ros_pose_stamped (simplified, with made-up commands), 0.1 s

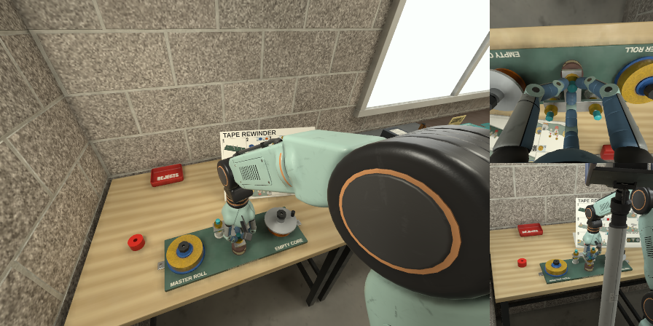R 424 201 85, -1 0 -100, 29 96 -1, 13, tips 0 -13 148, 14 8 147, -12 7 147. Base. Camera 65 204 619, 81 -5 -58, -6 -100 0
pose: {position: {x: 0.4243, y: 0.2010, z: 0.0850}, orientation: {x: -0.145, y: -0.989, z: 0.002, w: 0.004}}
gripper: {position: 0.0130}
thumb: {thumb_x: 0.0000, thumb_y: -0.0134, thumb_z: 0.1478}
index: {index_x: 0.0139, index_y: 0.0083, index_z: 0.1473}
middle: {middle_x: -0.0121, middle_y: 0.0069, middle_z: 0.1468}
base: {forward: 0.0000, left: 0.0000, turn_left: 0.000}

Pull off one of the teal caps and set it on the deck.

pose: {position: {x: 0.4246, y: 0.2014, z: 0.0847}, orientation: {x: -0.145, y: -0.989, z: 0.002, w: 0.004}}
gripper: {position: 0.0000}
thumb: {thumb_x: 0.0000, thumb_y: -0.0004, thumb_z: 0.1411}
index: {index_x: -0.0006, index_y: 0.0002, index_z: 0.1392}
middle: {middle_x: 0.0004, middle_y: 0.0003, middle_z: 0.1391}
base: {forward: -0.0001, left: 0.0000, turn_left: 0.000}
